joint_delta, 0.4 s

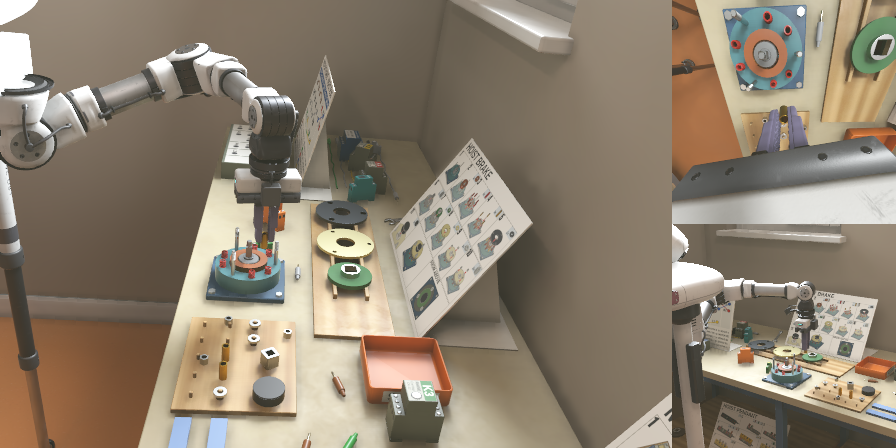R joints -31 110 87 99 70 90 12, 711 -180 150, 0 0 -100, 99 17 0, 12. Torso joints 607. Base. Camera 692 -1167 684, 13 88 -45, 99 -9 11

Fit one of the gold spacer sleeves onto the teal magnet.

R426479506495521501588498 B500500500
